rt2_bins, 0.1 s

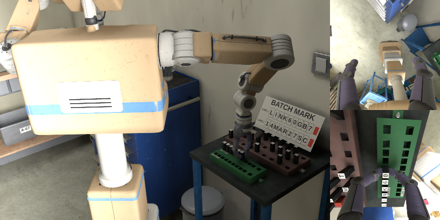R 169 -479 52, -2 2 -100, -64 77 3, 8, tips 0 -12 145, 0 13 146. L 398 98 388, 0 0 -100, 0 -100 0, 126, tips 0 75 146, 0 -74 147. Base. Camera -1059 -342 859, 89 11 -44, 9 -99 -8

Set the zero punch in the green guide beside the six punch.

0 128 128 127 128 128 128 255 128 120 132 128 139 135 128 128 128 128 128 128 0 128 128 128 128 128 128 128 128 128
